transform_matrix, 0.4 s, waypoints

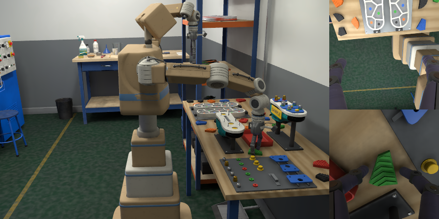R 516 -278 17, -1 0 -100, -57 -82 0, 52, tips 0 -35 146, 0 34 147. L 287 373 384, 0 0 -100, 0 -100 0, 126, tips 0 75 146, 0 -74 147. Base. Camera 80 -1617 649, 1 95 -30, 100 -2 -2
right matrix: 0.823 -0.567 -0.005 0.516 -0.567 -0.823 0.002 -0.278 -0.006 0.001 -1.000 0.017; gripper: 0.052; thumb: 0.000 -0.035 0.146; index: 0.000 0.034 0.147
left matrix: 1.000 0.001 -0.003 0.287 0.001 -1.000 -0.001 0.373 -0.003 0.001 -1.000 0.384; gripper: 0.126; thumb: 0.000 0.075 0.146; index: 0.000 -0.074 0.147
base: 0.000 0.000 0.000

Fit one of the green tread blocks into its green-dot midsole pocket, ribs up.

right matrix: 0.823 -0.567 -0.005 0.516 -0.567 -0.823 0.003 -0.278 -0.006 0.000 -1.000 0.018; gripper: 0.043; thumb: 0.000 -0.030 0.146; index: 0.000 0.029 0.147
left matrix: 1.000 0.001 -0.001 0.287 0.001 -1.000 -0.001 0.373 -0.001 0.001 -1.000 0.384
